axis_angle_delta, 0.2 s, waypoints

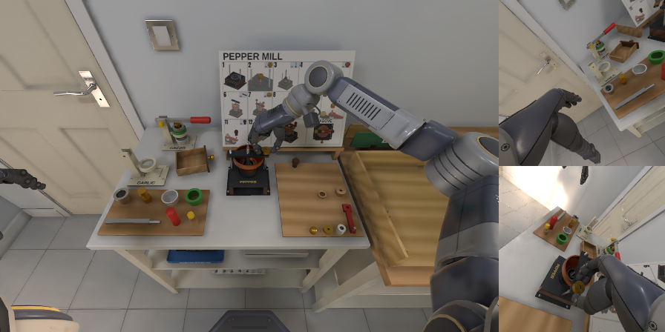R 550 -48 155, -1 0 -100, 11 99 0, 26, tips 15 26 124, 24 67 126, 6 68 125, -10 40 66, -21 39 60. L 328 478 197, 0 0 -100, -100 0 0, 96, tips 15 12 123, 21 -106 124, 4 -106 125, -13 -107 122, -28 -104 102. Base. Head 0 49. Camera 111 0 579, 66 0 -75, 0 -100 0

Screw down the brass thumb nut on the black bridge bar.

right position: 0.0 0.1 0.0; rotation: -0.02 -0.02 1.00 25.0; gripper: 2.6; thumb: 0.0 0.0 0.0; index: 0.0 0.0 0.0; middle: 0.0 0.0 0.0; ring: 0.0 0.0 -0.1; little: 0.0 0.0 0.0
left position: 0.0 0.0 0.0
base: 0.0 0.0 0.0
head: 0.2 0.0
